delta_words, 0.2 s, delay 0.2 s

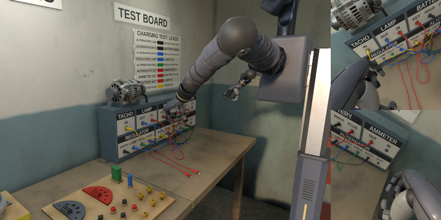R 448 257 1472, -13 98 -17, -80 0 60, 8, tips 17 30 106, 18 64 108, 6 43 74, -10 40 66, -22 39 60. L 49 258 943, 12 98 17, 80 0 -60, 42, tips 15 -8 118, 15 -85 118, 6 -44 75, -10 -40 66, -21 -39 59. Base. Camera 496, 0 21 98, 100 0 0

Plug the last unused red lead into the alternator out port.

R right 0 tipaway 0 open 1t500500500i500500500m500500499r500500500l500500500 L right 0 tipaway 0 close 1t500500500i500500500m500500500r500500500l500500500 B500500519
